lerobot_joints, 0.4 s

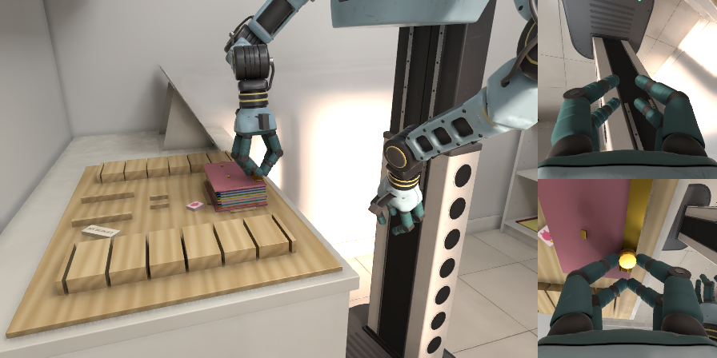R joints 36 32 -75 109 -135 85 72, 340 -56 882, 0 9 -100, -100 2 1, 18, tips 19 -16 131, 19 18 131, -19 6 127, -19 -6 127. L joints 32 45 -114 110 -140 38 3, 74 86 760, -31 -35 -88, 22 -93 29, 19, tips 19 18 131, 19 -18 131, -19 -18 131, -19 18 131. Torso joints 831. Base. Camera 666 633 1140, -43 -84 -34, -89 46 -2
{"right_j1.pos": 36.5, "right_j2.pos": 31.9, "right_j3.pos": -74.5, "right_j4.pos": 109.5, "right_j5.pos": -134.8, "right_j6.pos": 84.6, "right_j7.pos": 72.3, "right_grip.pos": 16, "right_thumb_x.pos": 18.7, "right_thumb_y.pos": -16.5, "right_thumb_z.pos": 130.6, "right_index_x.pos": 18.6, "right_index_y.pos": 17.6, "right_index_z.pos": 130.9, "right_middle_x.pos": -18.6, "right_middle_y.pos": 6.0, "right_middle_z.pos": 127.1, "right_ring_x.pos": -18.6, "right_ring_y.pos": -6.0, "right_ring_z.pos": 127.1, "left_j1.pos": 31.7, "left_j2.pos": 44.6, "left_j3.pos": -114.0, "left_j4.pos": 110.1, "left_j5.pos": -140.2, "left_j6.pos": 38.0, "left_j7.pos": 3.0, "left_grip.pos": 17, "left_thumb_x.pos": 18.6, "left_thumb_y.pos": 17.6, "left_thumb_z.pos": 130.7, "left_index_x.pos": 18.6, "left_index_y.pos": -18.1, "left_index_z.pos": 130.8, "left_middle_x.pos": -18.6, "left_middle_y.pos": -18.1, "left_middle_z.pos": 130.9, "left_ring_x.pos": -18.6, "left_ring_y.pos": 18.1, "left_ring_z.pos": 131.1, "t1.pos": 831.4, "forward.pos": 0.0, "left.pos": 0.0, "turn_left.pos": 0.0}

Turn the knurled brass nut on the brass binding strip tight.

{"right_j1.pos": 25.7, "right_j2.pos": 28.3, "right_j3.pos": -63.3, "right_j4.pos": 110.0, "right_j5.pos": -147.6, "right_j6.pos": 91.3, "right_j7.pos": 126.6, "right_grip.pos": 3, "right_thumb_x.pos": 18.8, "right_thumb_y.pos": -4.3, "right_thumb_z.pos": 126.0, "right_index_x.pos": 18.6, "right_index_y.pos": -2.3, "right_index_z.pos": 122.8, "right_middle_x.pos": -18.6, "right_middle_y.pos": -0.8, "right_middle_z.pos": 123.9, "right_ring_x.pos": -18.6, "right_ring_y.pos": 0.8, "right_ring_z.pos": 123.9, "left_j1.pos": 31.6, "left_j2.pos": 44.6, "left_j3.pos": -114.0, "left_j4.pos": 110.0, "left_j5.pos": -140.2, "left_j6.pos": 38.0, "left_j7.pos": 3.0, "left_grip.pos": 18, "left_thumb_x.pos": 18.6, "left_thumb_y.pos": 17.8, "left_thumb_z.pos": 130.5, "left_index_x.pos": 18.6, "left_index_y.pos": -18.4, "left_index_z.pos": 130.4, "left_middle_x.pos": -18.6, "left_middle_y.pos": -18.4, "left_middle_z.pos": 130.4, "left_ring_x.pos": -18.6, "left_ring_y.pos": 18.1, "left_ring_z.pos": 130.4, "t1.pos": 831.6, "forward.pos": 0.0, "left.pos": 0.0, "turn_left.pos": 0.0}
